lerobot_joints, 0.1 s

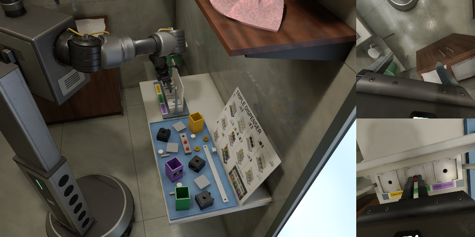R joints 76 25 -112 79 -64 -24 15, 570 -285 928, 19 -22 -96, -76 -65 0, 11. L joints 125 36 -126 98 -73 25 147, 540 330 1260, 0 0 -100, 0 100 0, 110. Torso joints 935. Camera -493 -888 1941, 62 32 -72, 47 -88 1
{"right_j1.pos": 76.0, "right_j2.pos": 25.0, "right_j3.pos": -112.2, "right_j4.pos": 79.1, "right_j5.pos": -64.4, "right_j6.pos": -23.9, "right_j7.pos": 15.0, "right_grip.pos": 10, "left_j1.pos": 125.0, "left_j2.pos": 36.4, "left_j3.pos": -126.1, "left_j4.pos": 97.9, "left_j5.pos": -72.6, "left_j6.pos": 25.4, "left_j7.pos": 146.6, "left_grip.pos": 100, "t1.pos": 934.9}

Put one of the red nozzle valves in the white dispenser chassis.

{"right_j1.pos": 75.3, "right_j2.pos": 24.7, "right_j3.pos": -112.4, "right_j4.pos": 78.1, "right_j5.pos": -63.6, "right_j6.pos": -24.0, "right_j7.pos": 14.3, "right_grip.pos": 0, "left_j1.pos": 125.0, "left_j2.pos": 36.4, "left_j3.pos": -126.1, "left_j4.pos": 97.9, "left_j5.pos": -72.6, "left_j6.pos": 25.4, "left_j7.pos": 146.6, "left_grip.pos": 100, "t1.pos": 934.9}
